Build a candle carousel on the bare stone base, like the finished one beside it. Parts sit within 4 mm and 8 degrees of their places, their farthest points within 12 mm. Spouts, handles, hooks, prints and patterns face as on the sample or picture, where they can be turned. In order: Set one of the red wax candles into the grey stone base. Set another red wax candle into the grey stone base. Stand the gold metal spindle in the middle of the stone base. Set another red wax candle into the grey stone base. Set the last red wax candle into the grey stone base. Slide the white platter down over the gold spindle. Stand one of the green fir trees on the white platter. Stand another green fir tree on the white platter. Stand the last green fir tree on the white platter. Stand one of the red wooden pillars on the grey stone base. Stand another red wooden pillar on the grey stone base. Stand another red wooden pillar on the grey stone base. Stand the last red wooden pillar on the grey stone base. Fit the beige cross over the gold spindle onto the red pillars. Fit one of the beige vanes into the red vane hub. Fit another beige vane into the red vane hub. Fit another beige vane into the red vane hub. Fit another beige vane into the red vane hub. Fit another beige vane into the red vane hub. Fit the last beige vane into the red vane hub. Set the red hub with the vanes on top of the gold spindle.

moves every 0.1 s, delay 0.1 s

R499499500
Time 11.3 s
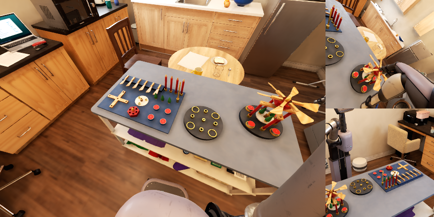C553 R627569301500600500524500597080t513490603i518589604m503590605r489590602e553509265

B501503499
B503511497
B506522494
B510533491
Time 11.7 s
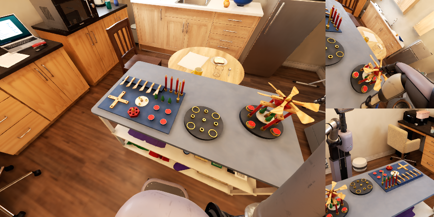C553 R627569301500600500524500597080t513490603i518589604m503590605r489590602e553509265

B513542488
B516551486
B518557484
B519562482
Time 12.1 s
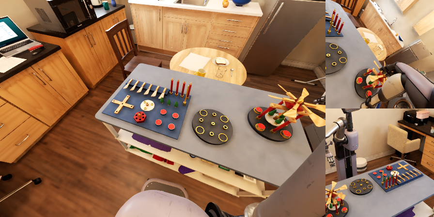C553 R627569301500600500524500597080t513490603i518589604m503590605r489590602e555509264

B520565481
B521567481
B521566482
B519563482
